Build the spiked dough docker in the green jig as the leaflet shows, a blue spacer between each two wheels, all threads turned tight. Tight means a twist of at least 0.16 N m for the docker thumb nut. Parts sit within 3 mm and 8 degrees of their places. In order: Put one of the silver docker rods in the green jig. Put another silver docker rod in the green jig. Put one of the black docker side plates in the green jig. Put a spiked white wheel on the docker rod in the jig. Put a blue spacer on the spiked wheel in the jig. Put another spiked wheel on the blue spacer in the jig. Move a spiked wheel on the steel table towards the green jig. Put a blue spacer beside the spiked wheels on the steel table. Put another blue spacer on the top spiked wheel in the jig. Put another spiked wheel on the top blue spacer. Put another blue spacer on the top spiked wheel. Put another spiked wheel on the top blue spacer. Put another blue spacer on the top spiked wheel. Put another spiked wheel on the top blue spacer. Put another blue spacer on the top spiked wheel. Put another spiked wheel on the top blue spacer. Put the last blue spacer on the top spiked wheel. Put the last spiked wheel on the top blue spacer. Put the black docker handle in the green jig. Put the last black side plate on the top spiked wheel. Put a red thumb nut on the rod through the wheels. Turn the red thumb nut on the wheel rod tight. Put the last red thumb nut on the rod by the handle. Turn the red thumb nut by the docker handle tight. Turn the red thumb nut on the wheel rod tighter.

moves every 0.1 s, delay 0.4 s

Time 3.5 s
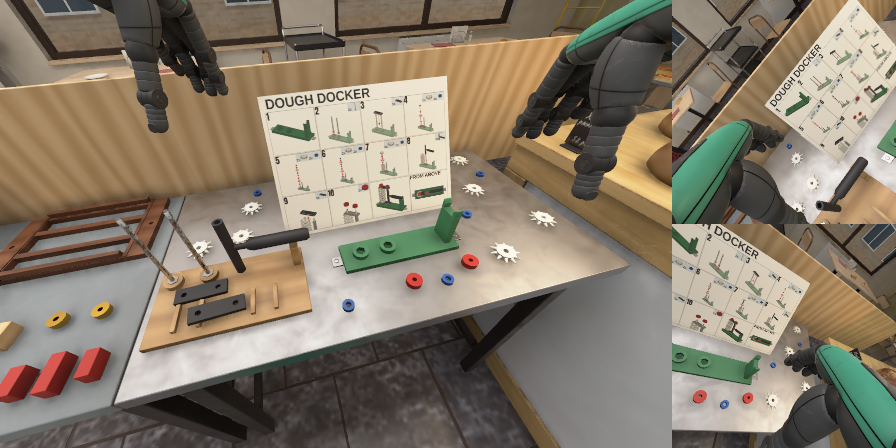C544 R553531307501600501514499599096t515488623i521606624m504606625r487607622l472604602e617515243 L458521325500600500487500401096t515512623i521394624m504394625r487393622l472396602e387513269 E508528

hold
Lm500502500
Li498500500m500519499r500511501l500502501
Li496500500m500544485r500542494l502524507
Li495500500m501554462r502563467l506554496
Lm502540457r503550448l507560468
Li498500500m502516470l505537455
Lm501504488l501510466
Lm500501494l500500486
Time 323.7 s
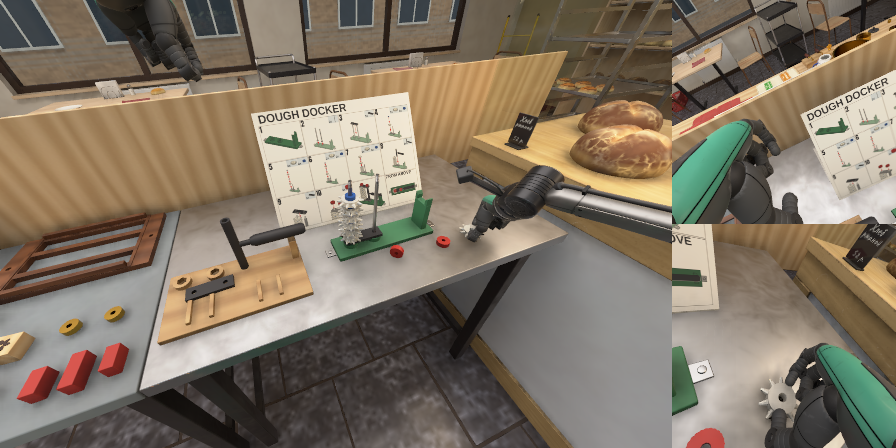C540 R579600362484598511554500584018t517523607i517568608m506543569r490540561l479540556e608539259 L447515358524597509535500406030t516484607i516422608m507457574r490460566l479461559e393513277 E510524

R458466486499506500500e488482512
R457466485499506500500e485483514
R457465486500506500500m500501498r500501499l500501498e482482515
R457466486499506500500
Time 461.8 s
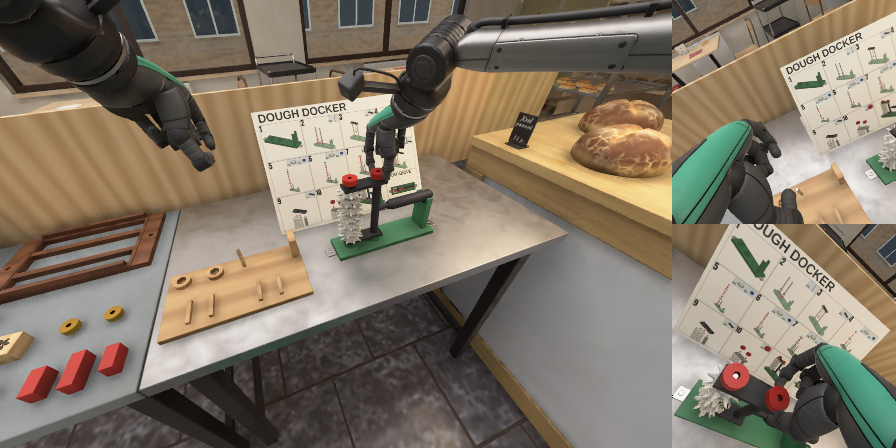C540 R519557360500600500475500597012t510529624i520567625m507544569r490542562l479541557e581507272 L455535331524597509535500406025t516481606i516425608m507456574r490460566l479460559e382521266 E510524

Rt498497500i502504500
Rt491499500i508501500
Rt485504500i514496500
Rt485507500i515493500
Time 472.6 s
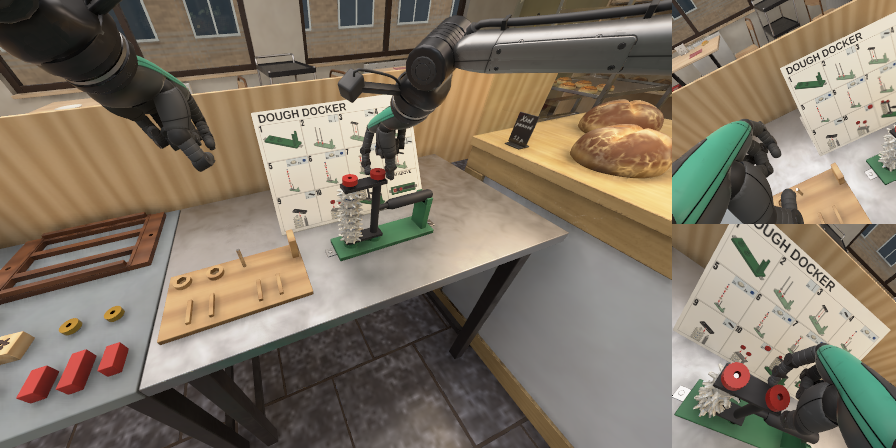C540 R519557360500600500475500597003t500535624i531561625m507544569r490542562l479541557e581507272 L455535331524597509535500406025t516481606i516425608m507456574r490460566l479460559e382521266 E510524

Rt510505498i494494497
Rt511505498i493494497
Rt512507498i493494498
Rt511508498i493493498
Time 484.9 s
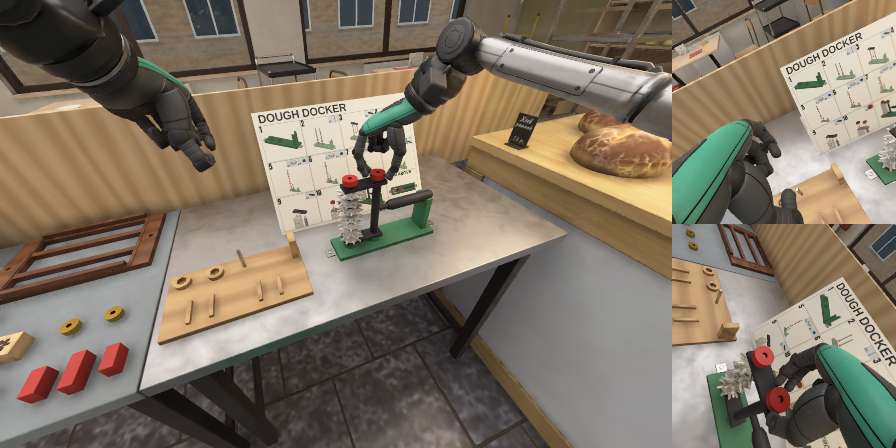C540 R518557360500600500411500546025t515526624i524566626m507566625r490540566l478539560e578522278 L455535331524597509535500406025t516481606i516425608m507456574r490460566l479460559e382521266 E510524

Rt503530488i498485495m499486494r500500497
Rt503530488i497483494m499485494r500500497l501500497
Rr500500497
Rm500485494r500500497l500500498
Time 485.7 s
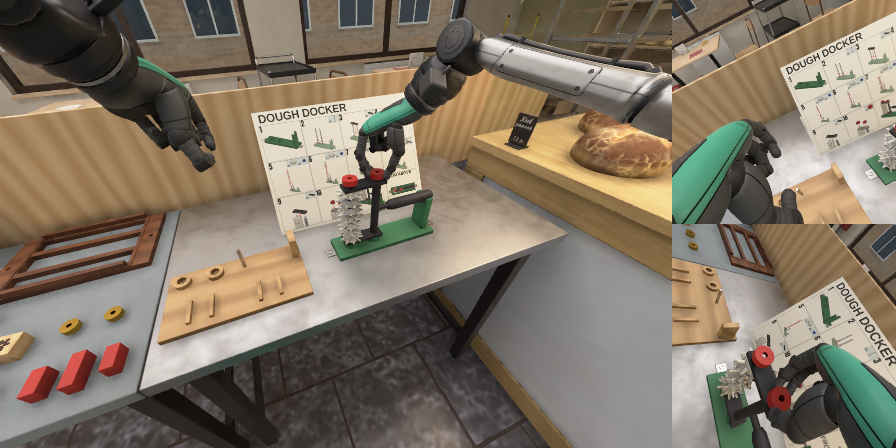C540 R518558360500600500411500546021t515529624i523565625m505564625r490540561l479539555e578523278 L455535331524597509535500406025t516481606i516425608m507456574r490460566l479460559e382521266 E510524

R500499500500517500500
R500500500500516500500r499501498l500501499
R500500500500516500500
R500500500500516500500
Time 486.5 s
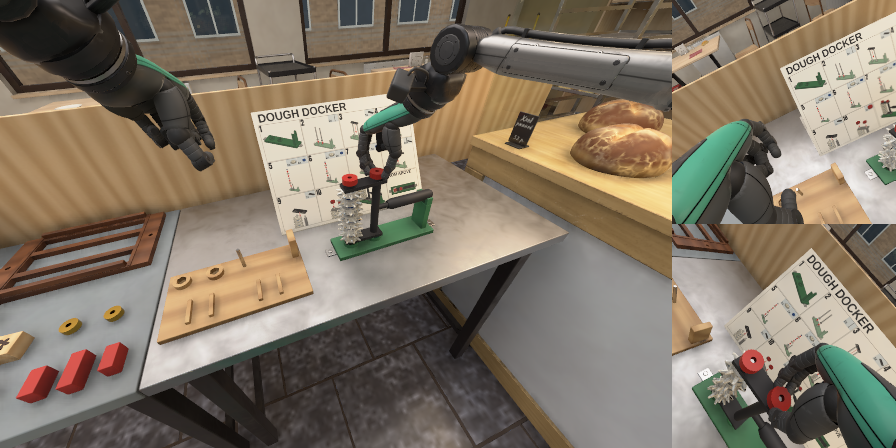C540 R518557360500600500435500576021t514529624i524565625m506565625r490541556l478541552e583516274 L455535331524597509535500406025t516481606i516425608m507456574r490460566l479460559e382521266 E510524

R499500500500517500500
R500500500500517499500
R500500500499516499500
R500500500499516500500
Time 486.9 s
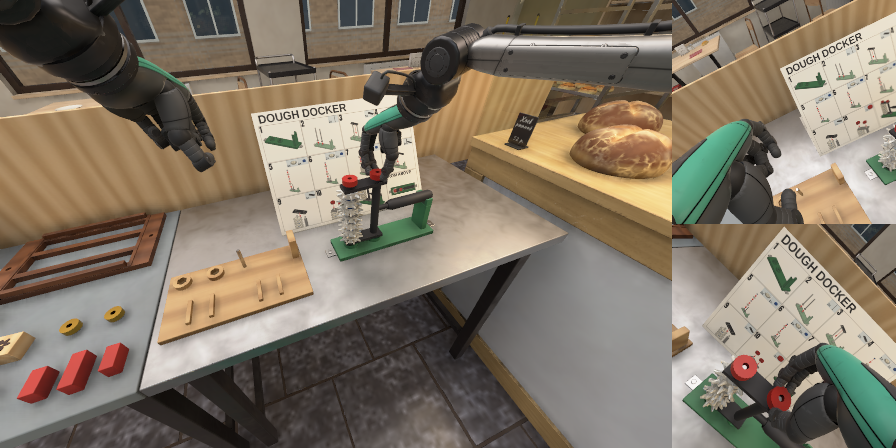C540 R518558360499600500455499589021t514529624i524565625m506565625r490543556l478542551e583511273 L455535331524597509535500406025t516481606i516425608m507456574r490460566l479460559e382521266 E510524

R500500500500516500500
R500500500500516499500
R499500499500516500500
R500500500500516500500e487490500
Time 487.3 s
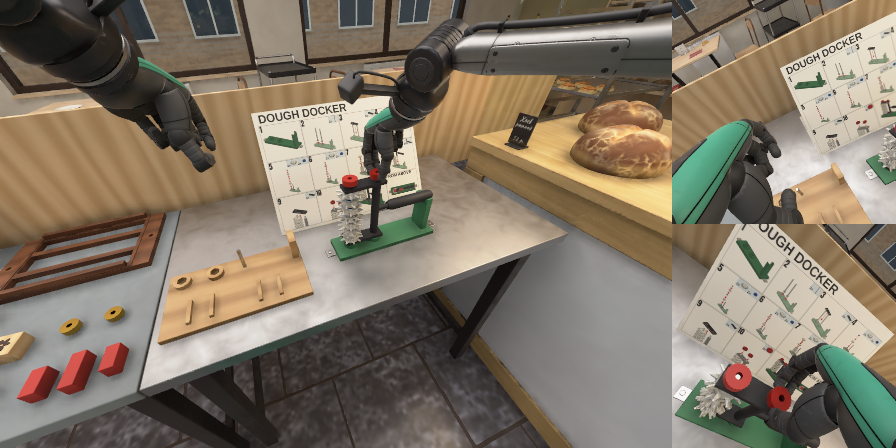C540 R518557360500600500478500598021t514529624i524565625m506565625r490543556l478542551e580507272 L455535331524597509535500407025t516481606i516425608m507456574r490460566l479460559e382521266 E510524

R500500500500516500500
R500500500500516499500
R499500500500516499500
R499500500499516500500
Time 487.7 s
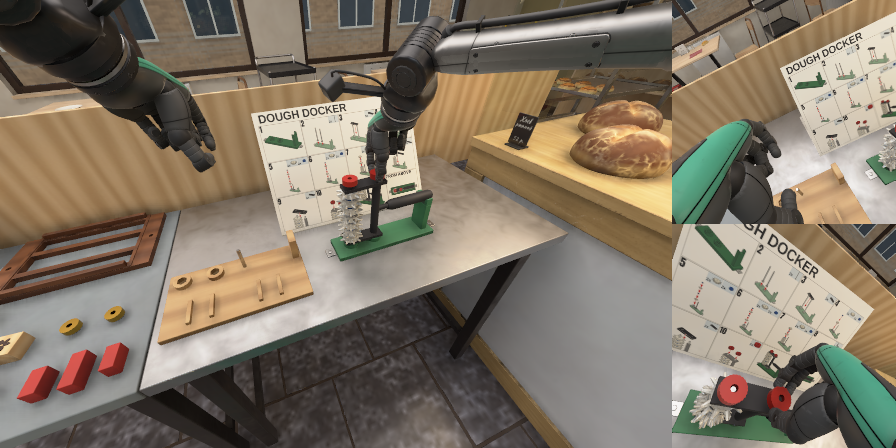C540 R518557360500600500501500600021t514529624i524564625m506565625r490543556l478542551e576503272 L455535331524597509535500407025t516481606i516425608m507456574r490460566l479460559e382521266 E510524

R500500500499516500500
R500500500500516500500
R500500500500517500500
R500500500500517500500t507530488
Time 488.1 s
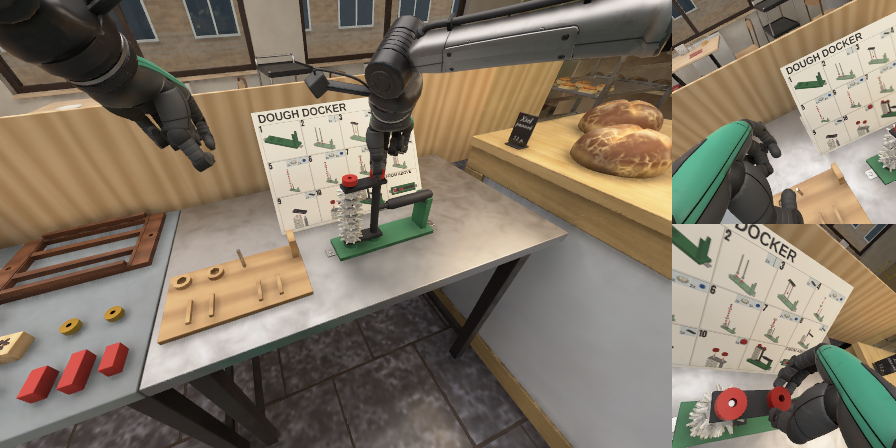C540 R518557360500600500525500597021t514529624i524564625m506565625r490543556l478542551e570501273 L455535331524597509535500407025t516481606i516425608m507456574r490460566l479460559e382521266 E510524

R499500500500516499500e481499502
R500500500500516499500
R500500500500516500500
R500500500499517500500
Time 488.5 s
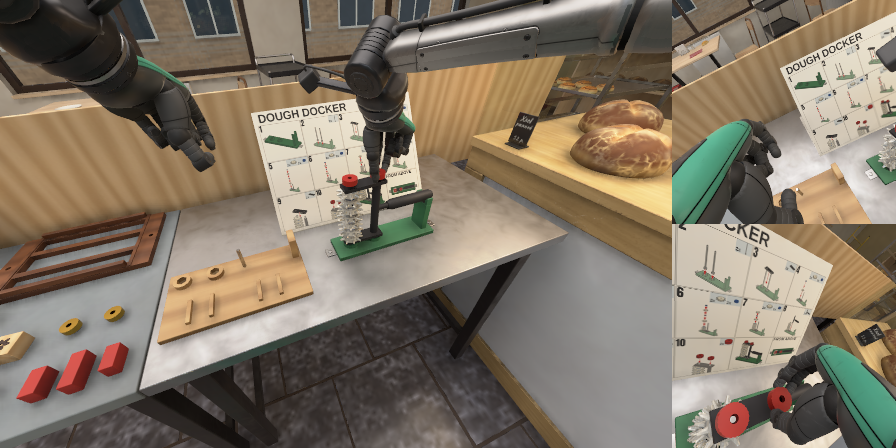C540 R518557360499600500547500588021t512529624i524564625m506565625r490543556l478542551e564501274 L455535331524597509535500407025t516481606i516425608m507456574r490460566l479460559e382521266 E510524

R500500499499516500500t510530488m499484493
R500500499500512500500
R500500500500508500500t513530488e494507503
R500500500500506500500
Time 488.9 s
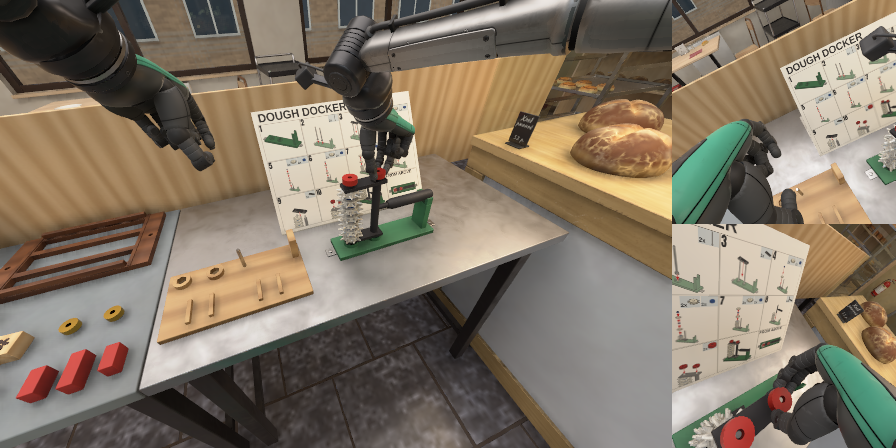C540 R518557360500600500567500575021t510529624i524563625m506565625r490543556l478542551e556502276 L455535331524597509535500407025t516481606i516425608m507456574r490460566l479460559e382521266 E510524

R500500500500506500500
R500500500500506500500e494507504
R500500499500506500500t514531488
R500500500500506500500
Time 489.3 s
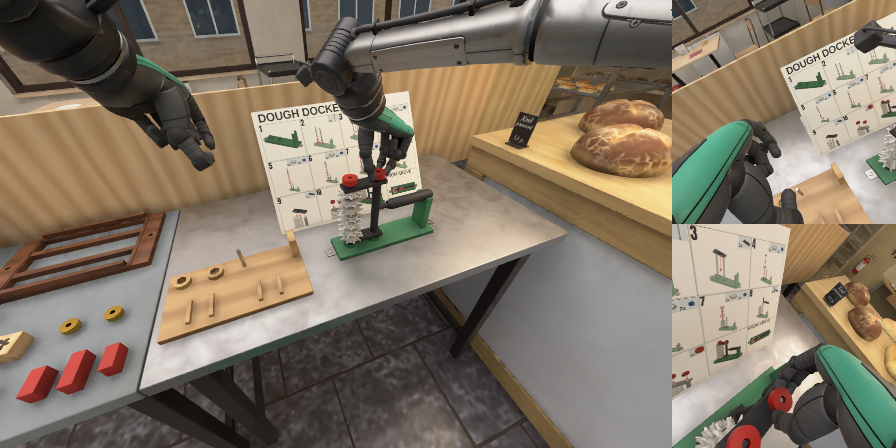C540 R518557360500600500576500565021t510528624i524563625m506565625r490543556l478542551e553504277 L455535331524597509535500406025t516481606i516425608m507456574r490460566l479460559e382521266 E510524

R500500500500507500500
R500500500500507500500t515531488e494507502
R500500500500506500500
R500500500499506500500
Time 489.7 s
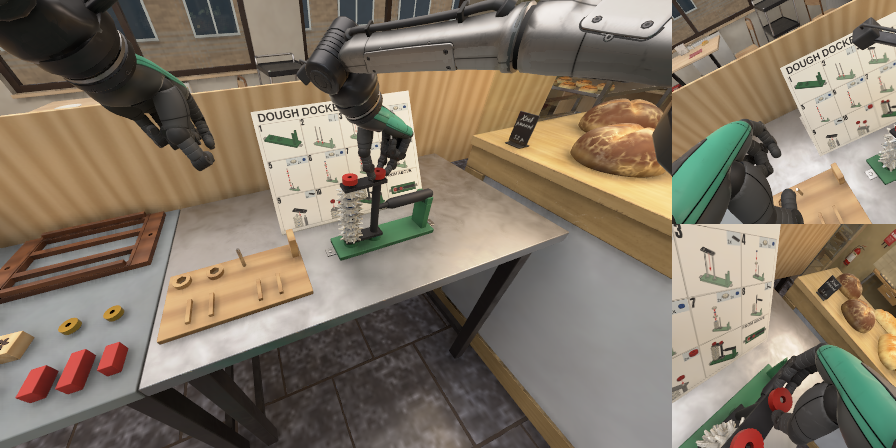C540 R518557360500600500580500559021t510528624i524563625m506565625r490543556l478542551e551506278 L455535331524597509535500407025t516481606i516425608m507456574r490460566l479460559e382521266 E510524

R500500499500507500500t516532488e493508504
R500500500500500500500e501500499
hold
hold
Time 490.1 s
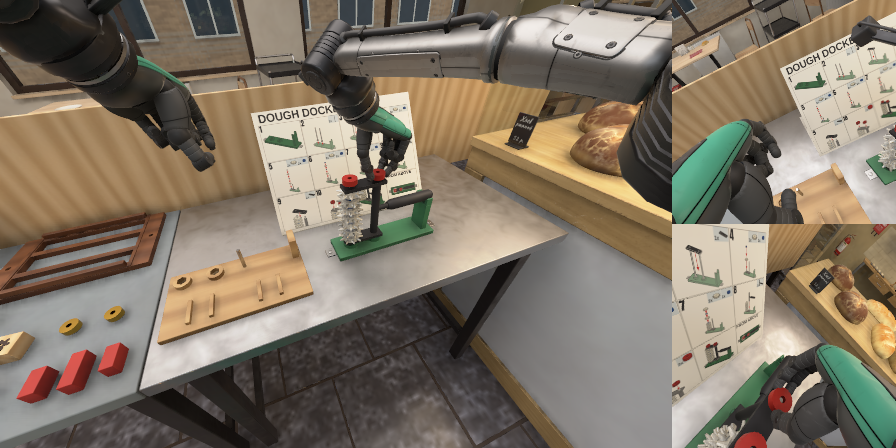C540 R518557361500600500585500553021t511528624i524563625m506565625r490543556l478542551e548509279 L455535331524597509535500406025t516481606i516425608m507456574r490460566l479460559e382521266 E510524

Rt516532487
hold
Rt514529488i497486495m500485493
Rt507514496i499494498m500493497
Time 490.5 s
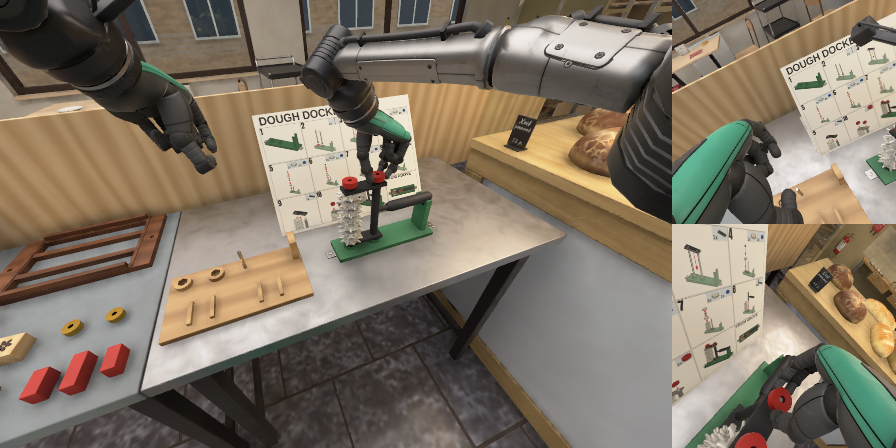C539 R518558361500600500584500554021t512528624i524563625m506565625r490543556l478542551e549509279 L455536332524597509535500406025t516481606i516425608m507456574r490460566l479460559e382522266 E510524

Rt500499500i500501500m499500500
Rm499501500
Rt501499500i500502500m500502500
Rt501499500i500502500m500502500
Rt501497500i500504500m500504500
Rt503491500i500509500m500508500r500498504l500498504
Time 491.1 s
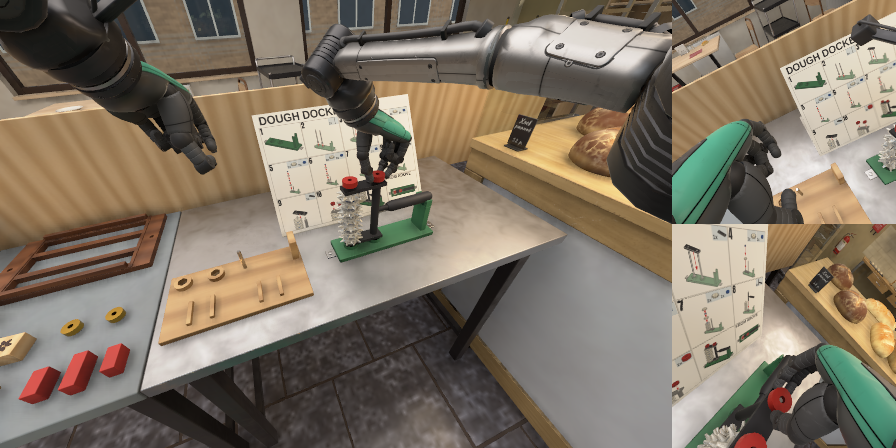C539 R518558361500600500585500553024t510526624i524564625m505566625r490543556l478542551e548509279 L455536332524597509535500406025t516481606i516425608m507456574r490460566l479460559e382522266 E510524

Rt503493500i500509500m501507500r500499504l500499503
Rm501504500r500498507l501498505
Rt501500500i499502500l501500503
Rr500500503l500500503
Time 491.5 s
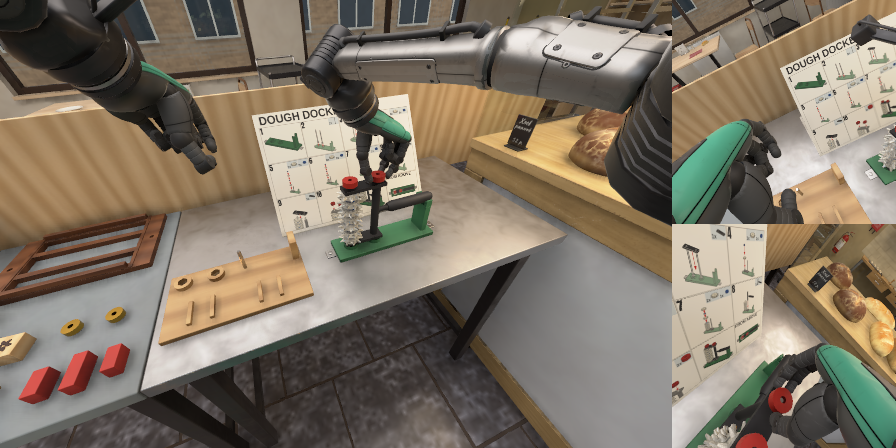C539 R518558361500600500585500553030t511523624i524567625m505570625r490543556l478542551e548509279 L455536332524597509535500406025t516481606i516425608m507456574r490460566l479460559e382522266 E510524

Rt501500500r500500502l500500502
R498492499500499500500t501500500r500500502
R496483498l500500501e499499499
R496484498500493500500r500500502l500500501e508501501
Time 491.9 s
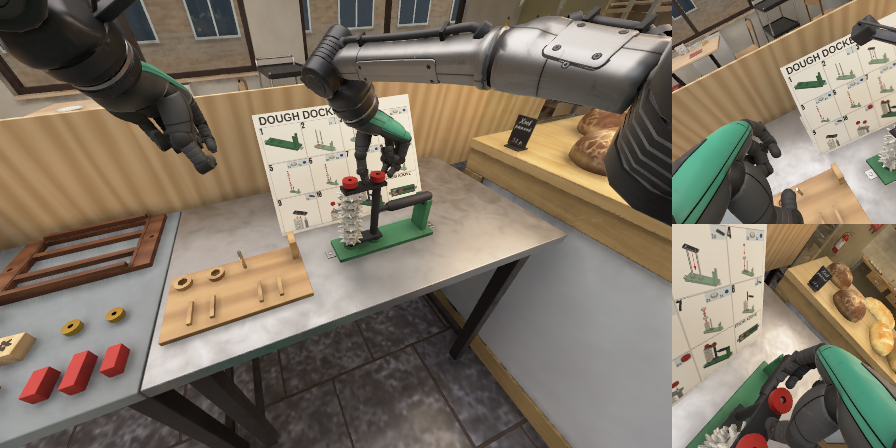C539 R518558361500600500585500553043t514518624i524575625m506575625r490540563l479540556e548509279 L455536332524597509535500406025t516481606i516425608m507456574r490460566l479460559e382522266 E510524

R497493498500486500500r500500501e520503502
R498498499500482500500e526505502
R498499499500481500500l501499501
R498498499500481500500
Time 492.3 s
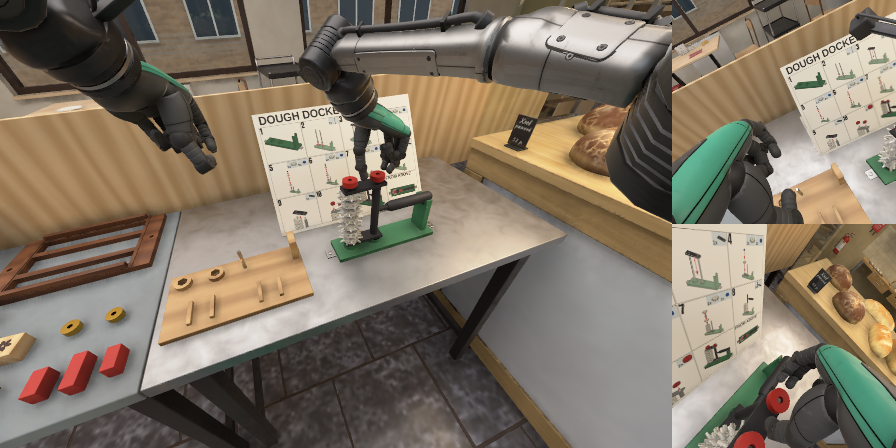C540 R517553360500600500584500554042t515518624i523575625m506575625r490541565l478540558e549509279 L455535331524597509535500406025t516481606i516425608m507456574r490460566l479460559e382521266 E510524

R497499498500481500500
R496499498500481501500
R496500499500481501500
R496500499500481500500
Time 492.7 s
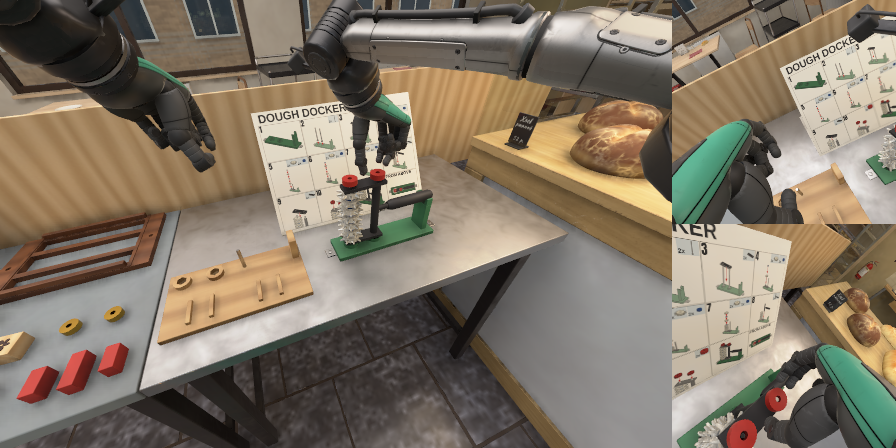C540 R516552360501600500567500574042t515518624i523575625m506575625r490540566l479539559e559509279 L455535331524597509535500406025t516481606i516425608m507456574r490460566l479460559e382521266 E510524

R496500498500481500500
R496499497500481500500
R496500498500481501500
R495500498500481501500e513501497
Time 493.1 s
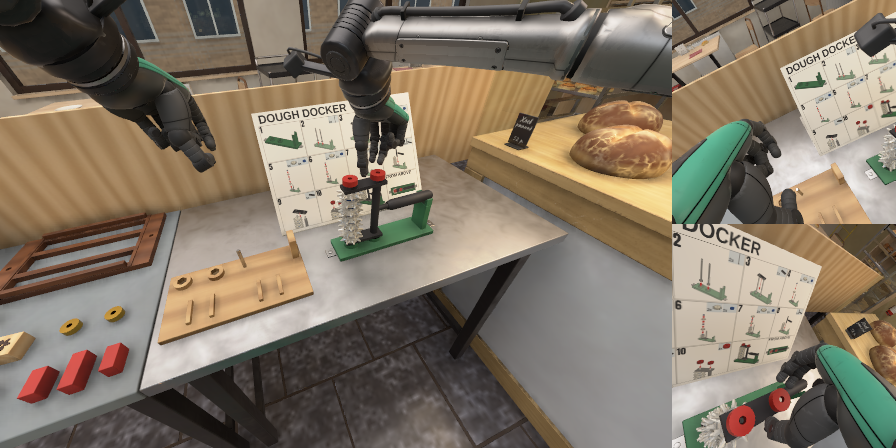C540 R514552359500600500544500590042t515518624i523575625m506575625r490540566l479539560e566510278 L455535331524597509535500406025t516481606i516425608m507456574r490460566l479460559e382521266 E510524

R495500498500481500500
R496499498500481500500
R496500498500481501500
R496499499500481501500
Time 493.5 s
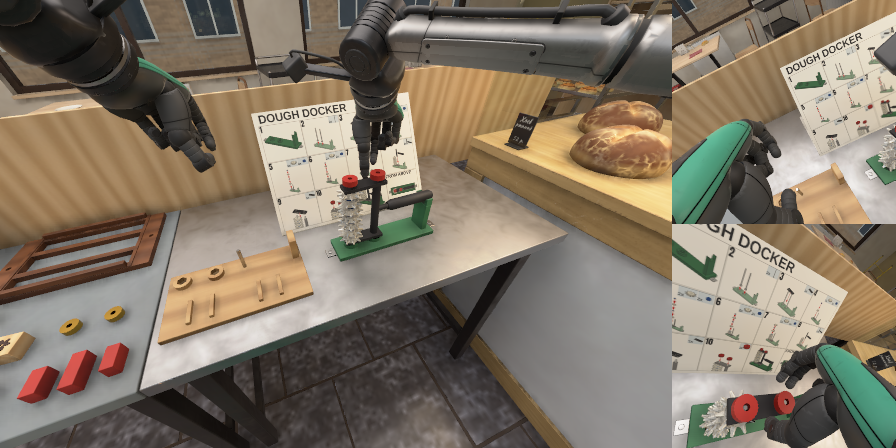C540 R512552359500600500517500599042t515518624i523575625m506575625r490540566l479539560e572511277 L455535331524597509535500406025t516481606i516425608m507456574r490460566l479460559e382521266 E510524

R496499498500481501500
R496499498501481500500
R495500498501481500500
R495500498500481501500
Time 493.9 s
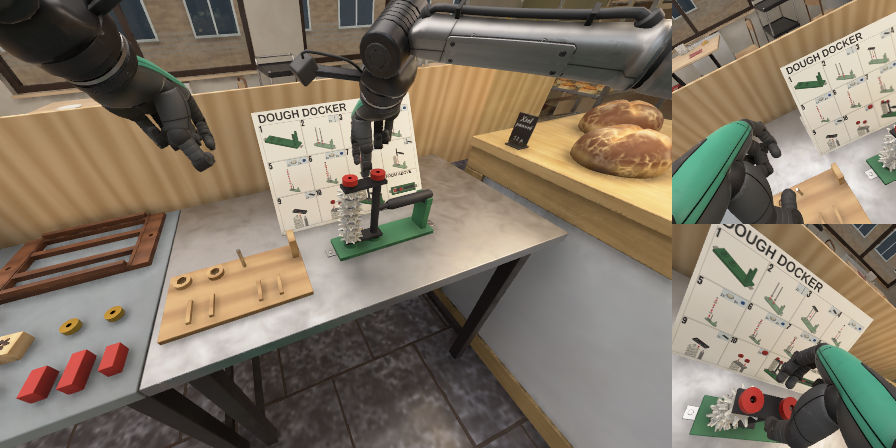C540 R510552358500600500489500599042t515518624i523575625m506575625r490540566l479539560e576514276 L455535331524597509535500406025t516481606i516425608m507456574r490460566l479460559e382521266 E510524

R496500499500482501500
R496499499500482500500e500505501
R496499498500481500500
R496500498500481500500
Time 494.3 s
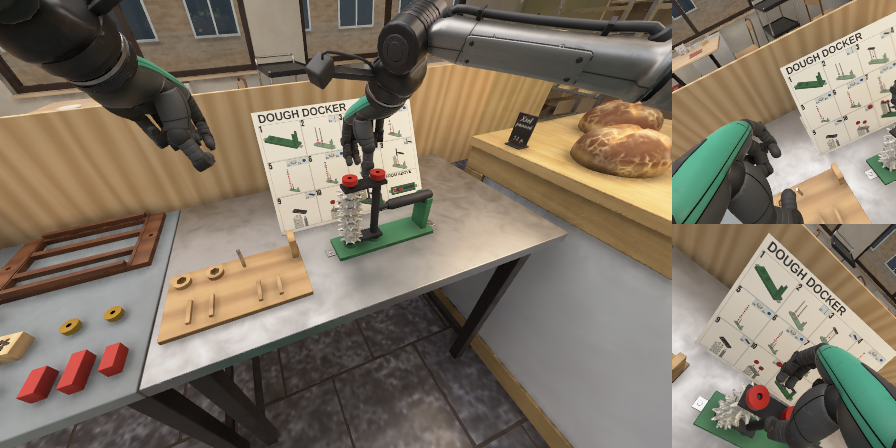C540 R508552357501600501461500592042t515518624i523575625m506575625r490540566l479539560e579518277 L455535331524597509535500406025t516481606i516425608m507456574r490460566l479460559e382521266 E510524

R497500498500481500500
R497500499500481500500
R497500499500481500500
R497501499500482500500
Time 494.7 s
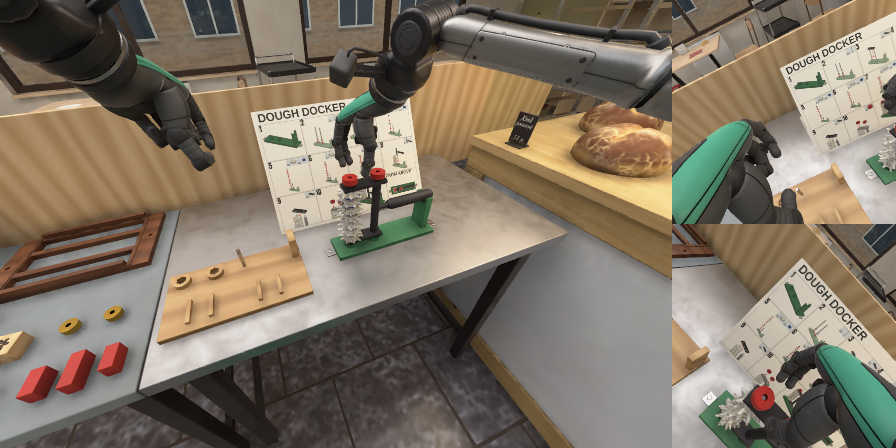C540 R507552356500600500438500578042t515518624i523575625m506575625r490540566l479539560e578520278 L455535331524597509535500407025t516481606i516425608m507456574r490460566l479460559e382521266 E510524

R496503499500484500500
R496509498500490500500
R497515498500496500500e501506500
R499513499e503504499
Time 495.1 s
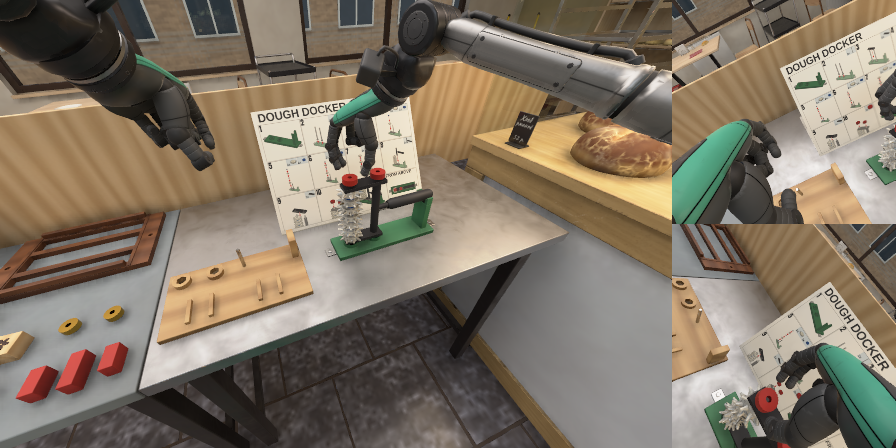C540 R505552356500600500418500558042t515518624i523575625m506575625r490540566l479539560e575524280 L455535331524597509535500407025t516481606i516425608m507456574r490460566l479460559e382521266 E510524

Re501502500
hold
R500500500
Rt500501500m500499500
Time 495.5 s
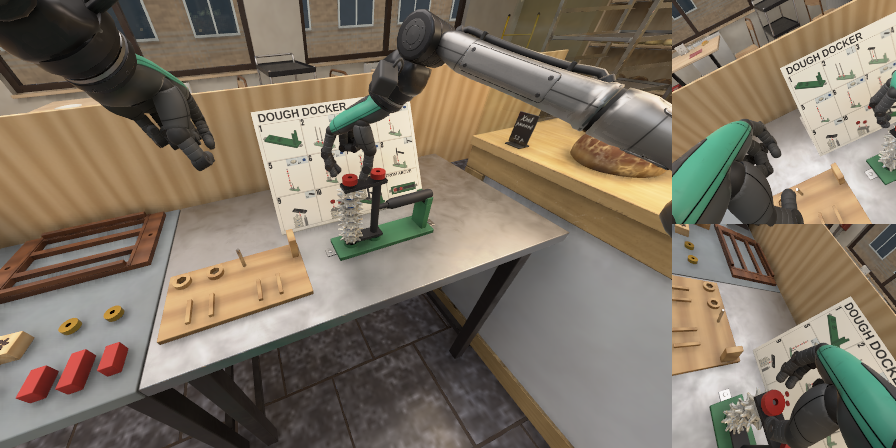C540 R504557356500600500412500547042t515518624i523575625m506575625r490540566l479539560e574527280 L455535331524597509535500406025t516481606i516425608m507456574r490460566l479460559e382521266 E510524

Rt500507500i500494500m500493500
R501499499t500512500i500489500m500488500
Rt500511500i500489500m500488500
Rt500501500i500489500
Rt501507498i500499499m500498498r500500499l500500499
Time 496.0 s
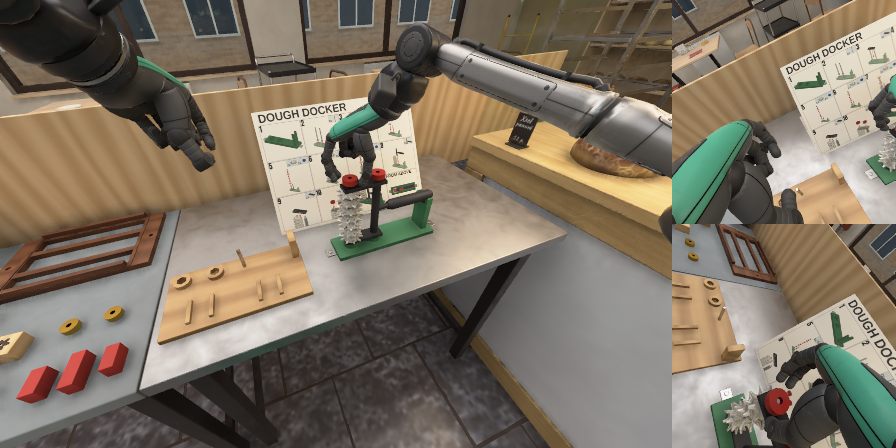C540 R504558356500600500412500547041t515519624i523575625m506575625r490540566l479539560e574527280 L455535331524597509535500406025t516481606i516425608m507456574r490460566l479460559e382521266 E510524

Rt502520494i499496498m500494496r500500497l500500498
Rt503532488i498491496m499490494l501500497
Rt503528489i498488495m499488494r500500497
Rt503528489i498484495m499485494r500500497l501501497
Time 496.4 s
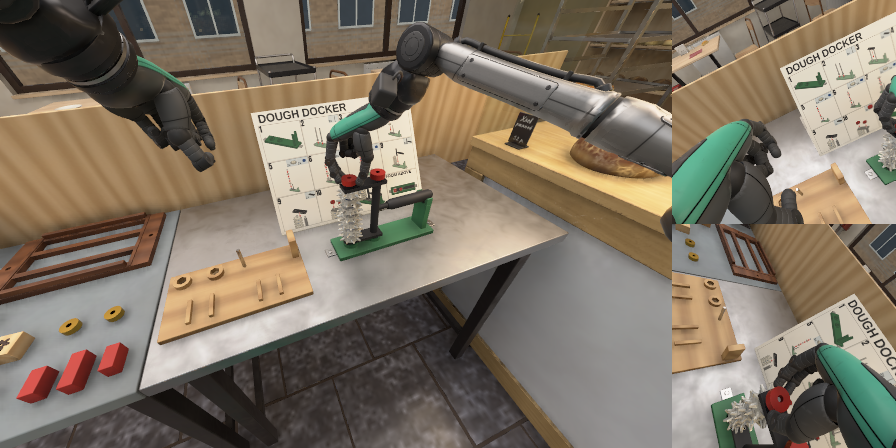C540 R504557355500600500412500547025t515524625i524563626m506564626r490540566l479539560e574527280 L455535331524597509535500406025t516481606i516425608m507456574r490460566l479460559e382521266 E510524

Rr500500497
Rt502526490r500500497l500500498
Rt501519494i498489497m500489496r500500497l500500498
Rl500500498
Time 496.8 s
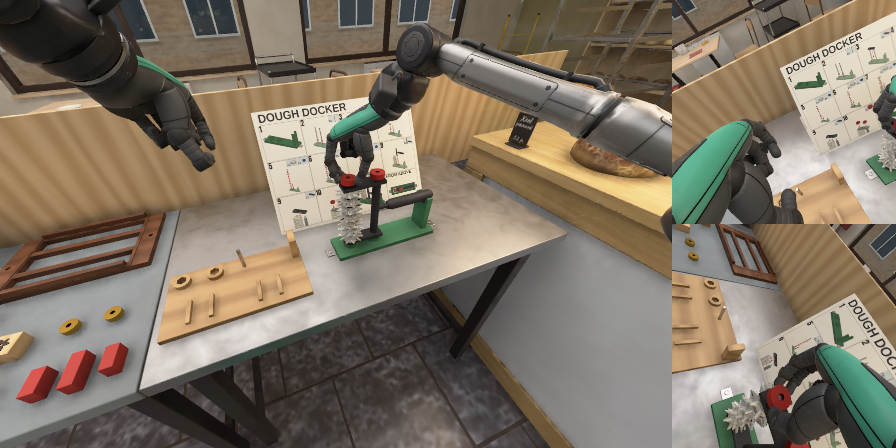C540 R504558355500600500412500547022t515529623i524566625m506565625r490540563l479539557e574527280 L455535331524597509535500407025t516481606i516425608m507456574r490460566l479460559e382521266 E510524

R500499499500504501500m500490496r500501497l500501498
R500499499500511501500
R500499499500515500500
R500499499500516500500r499501499l500501499
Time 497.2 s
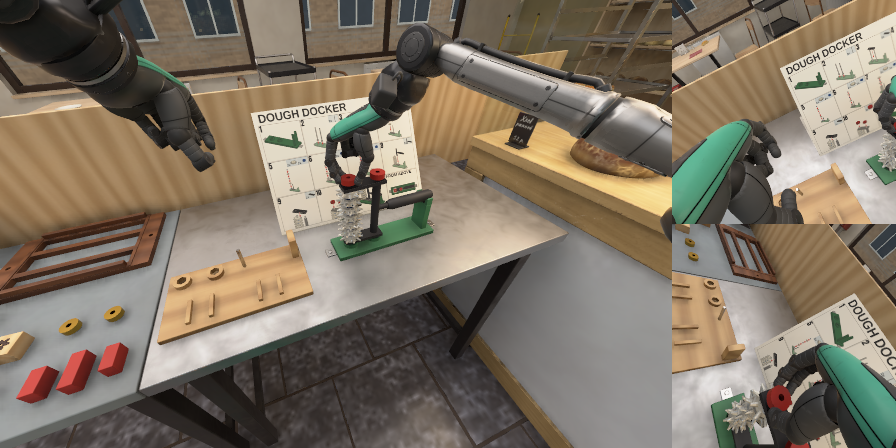C540 R504558355500600500412500547022t515528624i524565625m505564625r490540559l479540553e574527280 L455535331524597509535500406025t516481606i516425608m507456574r490460566l479460559e382521266 E510524

R500500499500516500500
R500499500500516500500e504489497
R499499500500516500500t504520494r500502499l500501500
R500500499500516500500
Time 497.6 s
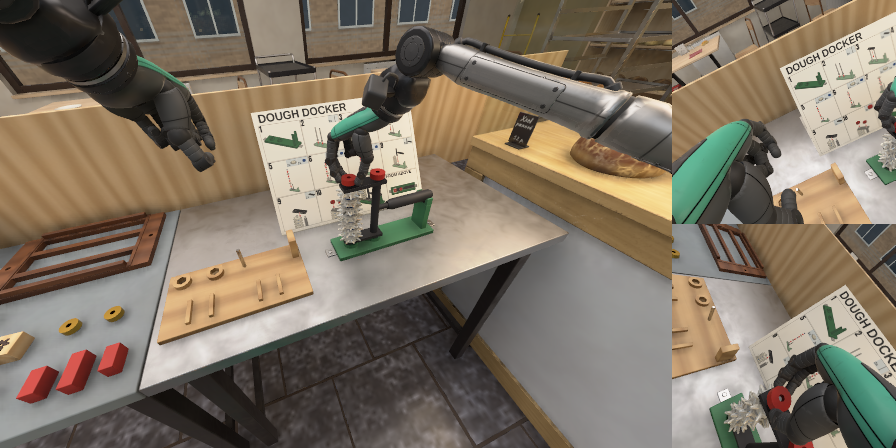C540 R504558355500600500421500561022t513528624i524565625m505565625r490541557l479540552e577526279 L455535331524597509535500406025t516481606i516425608m507456574r490460566l479460559e382521266 E510524

R500500499500516500500
R500499500500516499500
R499500500500516499500
R499500500500517500500
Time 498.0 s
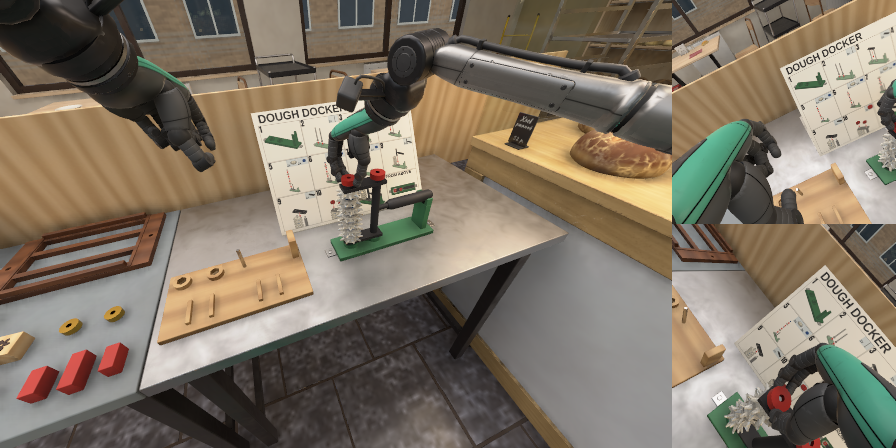C540 R504558355499600500437499578022t513528624i524565625m505565625r490543556l478542551e579522278 L455535331524597509535500406025t516481606i516425608m507456574r490460566l479460559e382521266 E510524

R499500499500517500500
R499500499500516500500e494489499
R499500499500516500500t504522493m500489496
R499500500499516500500i498489497
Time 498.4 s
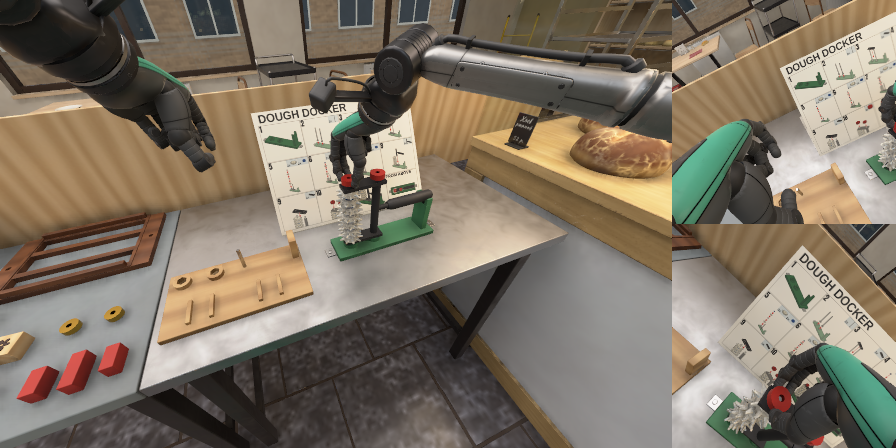C540 R504558355500600501457499590022t514528624i524565625m505564625r490543556l478542551e578519277 L455535331524597509535500407025t516481606i516425608m507456574r490460566l479460559e382521266 E510524

R499500500499516499500t505523493
R499500500500516499500t505526491i498487496m500487495
R500500500500516500500t505529489i498486495m500486494
R500500500500516500500i498485495
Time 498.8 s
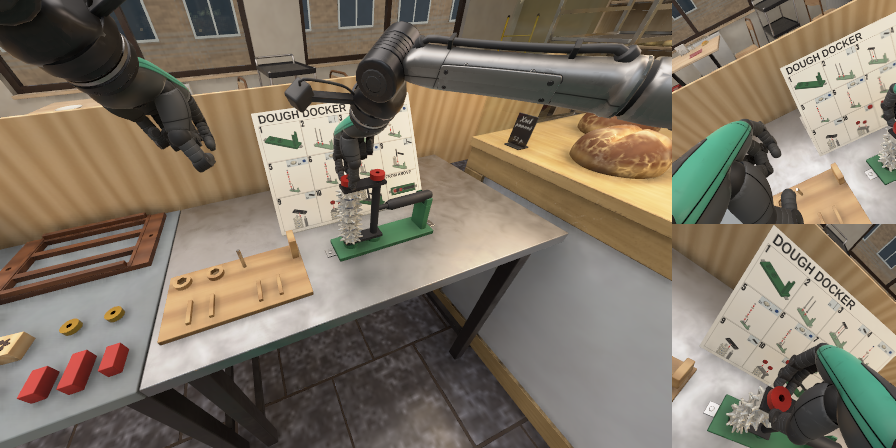C540 R504558355499600501480499598022t514528624i524565625m505564625r490543556l478542551e575515278 L455535331524597509535500406025t516481606i516425608m507456574r490460566l479460559e382521266 E510524

R500500500500516500500
R499500499500516499500
R499500500500516499500e485495501
R499500500499516500500
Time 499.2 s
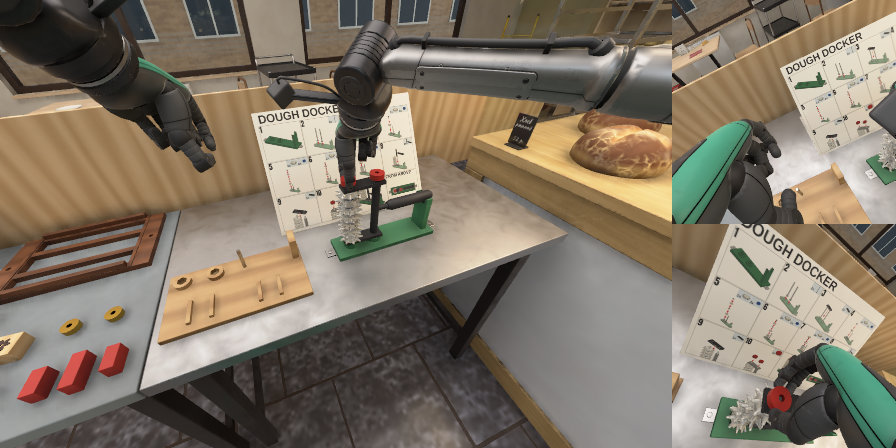C540 R504558355500600500504500600021t514528624i523565625m506564625r490543556l478542551e570513278 L455535331524597509535500406025t516481606i516425608m507456574r490460566l479460559e382521266 E510524

R499500500499516500500
R499500500500516500500
R499500500500516500500
R499500500500516500500
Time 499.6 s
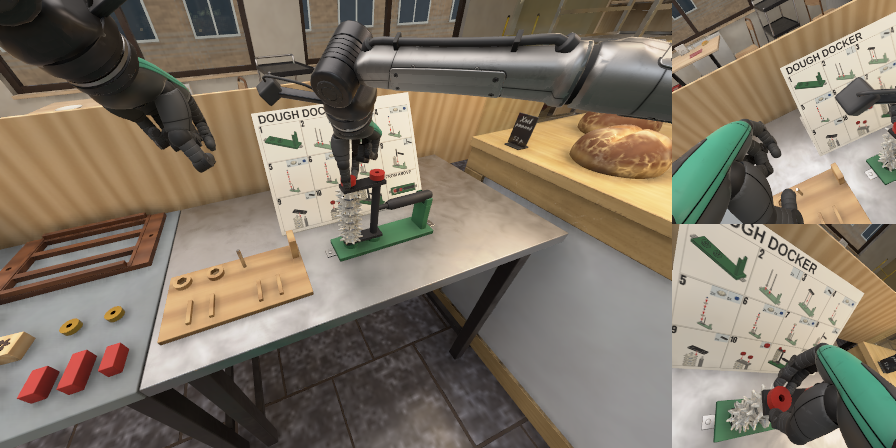C540 R503557355500600501527499596021t514528624i523565625m506564625r490543556l478542551e564511279 L455535331524597509535500407025t516481606i516425608m507456574r490460566l479460559e382521266 E510524

R499500500500516500500
R499500500500516499500
R500500499499516499500e481511504
R500500499500516500500
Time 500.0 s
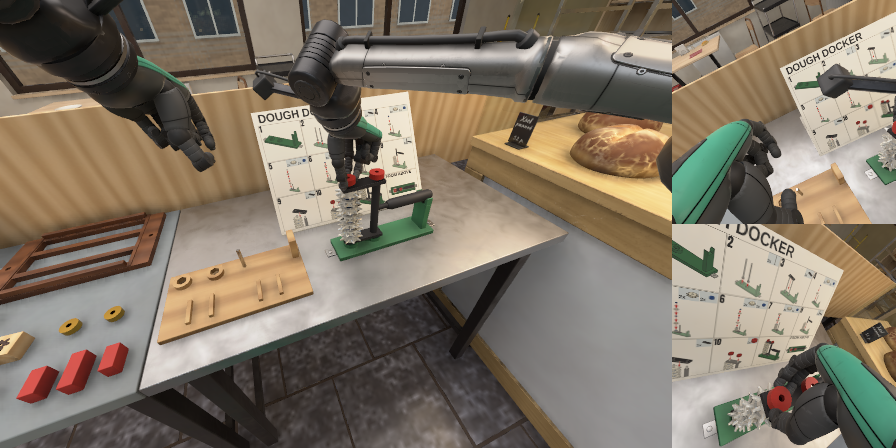C540 R503557356500600500549500587021t514528624i523565625m506564625r490543556l478542551e557512280 L455535331524597509535500407025t516481606i516425608m507456574r490460566l479460559e382521266 E510524

R499500500500516500500e480510502
R499500500500516500500
R499500500500517500500
R499500500500516500500
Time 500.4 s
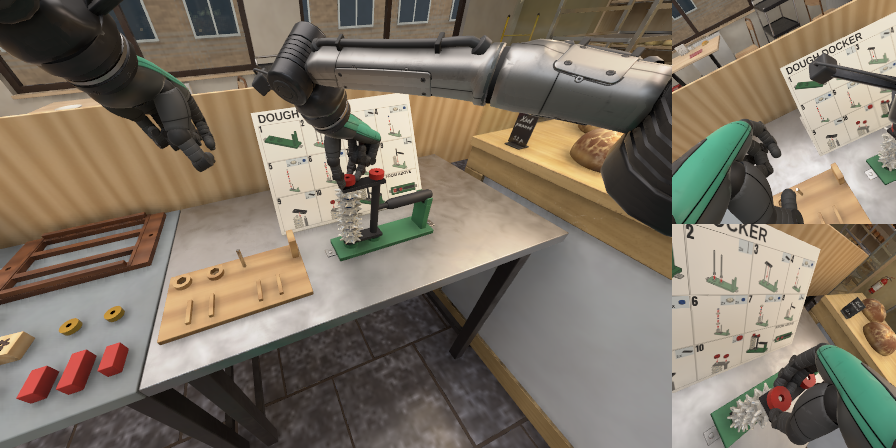C540 R503557355500600500568500573021t514528624i523565625m506564625r490543556l478542551e550514281 L455535331524597509535500407025t516481606i516425608m507456574r490460566l479460559e382521266 E510524

R499500501499516500500t506529489
R500500501499516500500
R500500500500511500500
R500500499501505500500
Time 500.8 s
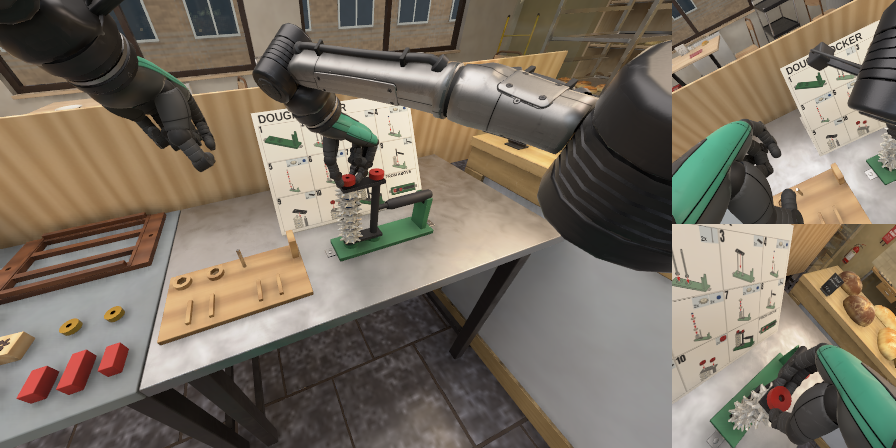C540 R503557356500600501584499554021t514528624i523565625m506564625r490543556l478542551e540517281 L455535331524597509535500407025t516481606i516425608m507456574r490460566l479460559e382521266 E510524

hold
hold
hold
R499500500
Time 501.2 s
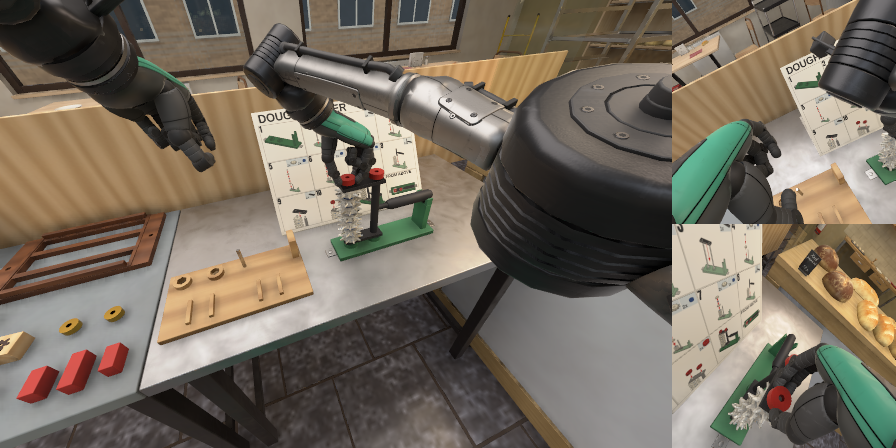C540 R503557356500600500592500538021t514528624i524564625m506564625r490543556l478542551e532519279 L455535331524597509535500407025t516481606i516425608m507456574r490460566l479460559e382521266 E510524

Rt504520494i498490497m500491497
Rt501505499i500498499m500498499
Rt500499500i500501500m500501500
Rt500499500i500501500m500501500
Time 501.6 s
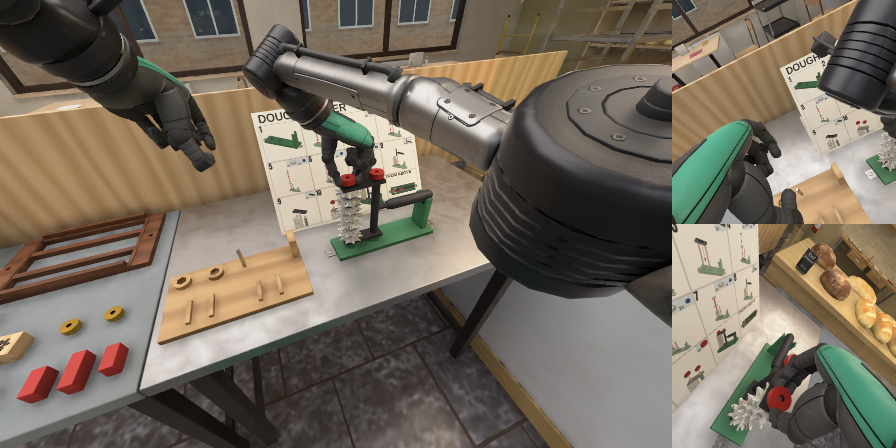C540 R503557356500600501593499538021t514528624i524564625m506564625r490543556l478542551e532519279 L455535331524597509535500406025t516481606i516425608m507456574r490460566l479460559e382521266 E510524

Rt501498500i500502500m500501500
Rt501498500i500502500m500502500
Rt501494500i500507500m500507500r500499502l500499501
Rt501493500i500508500m500510500r500496504l501498505
Ri500506500r500499505l500499503
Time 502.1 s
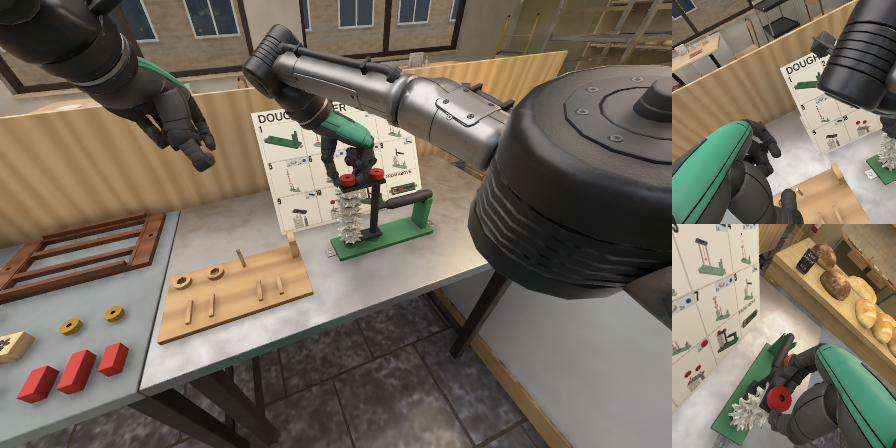C540 R503558356500600501593500538026t513526624i524567625m506567625r490543556l478542551e532519279 L455535331524597509535500407025t516481606i516425608m507456574r490460566l479460559e382521266 E510524

Rm500502500r500499503l501498504
R500499500500499500500r500501504l501498503
R500499500500497500500l501499503
R501499500500494500500r500500503
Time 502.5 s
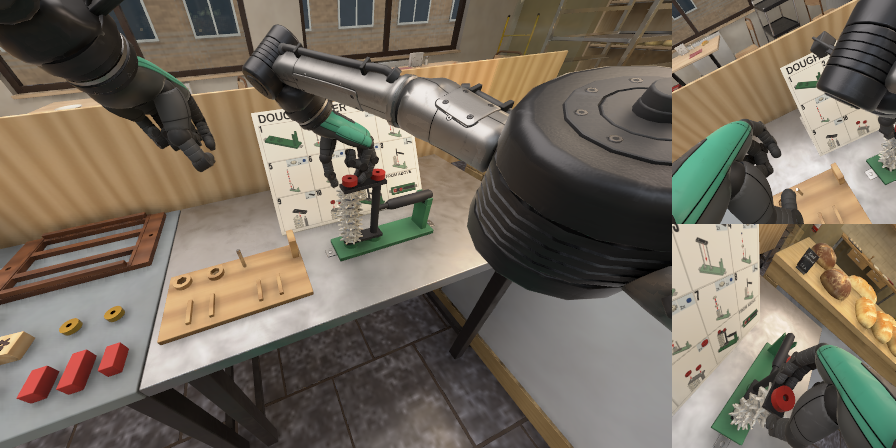C540 R503558356500600501593500538041t515519624i524575625m506576625r490541560l478540555e532519279 L455535331524597509535500407025t516481606i516425608m507456574r490460566l479460559e382521266 E510524

R501500500500492500500r500500502l500500502
R501500500500490500500
R500500500500487500500r500499501l500500501
R500499499500483500500r500499501
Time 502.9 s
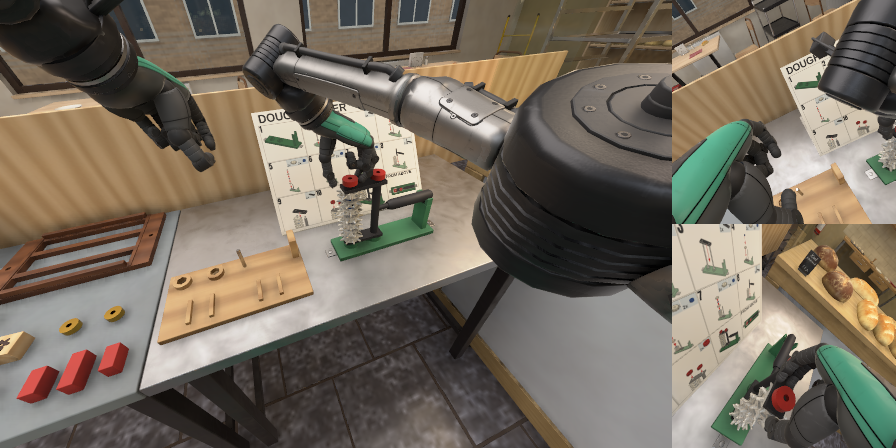C540 R503558356500600500591500542042t515518624i524575625m506575625r490541564l479539558e534519280 L455535331524597509535500406025t516481606i516425608m507456574r490460566l479460559e382521266 E510524

R500499499500481501500
R501499500500480501500r500500501
R501500500500480500500e525495500
R500500499500480500500
